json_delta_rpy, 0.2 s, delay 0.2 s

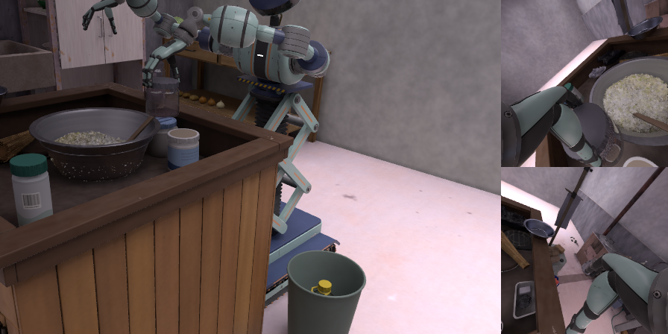R 520 -537 1115, 7 -7 -100, 77 -63 10, 96, tips 15 -12 123, 21 106 124, 4 106 125, -13 107 122. L 687 85 1042, 4 0 -100, -98 18 -3, 95, tips 14 8 124, 21 -103 125, 4 -101 126, -13 -98 121. Camera 1593 1252 1386, -70 -60 -39, -67 74 7

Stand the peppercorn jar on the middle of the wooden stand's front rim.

{"left": {"position": {"x": -35.3, "y": -27.6, "z": -0.1}, "rotation": {"roll": 0.1, "pitch": 0.2, "yaw": -2.9}, "grip": 0.83}}
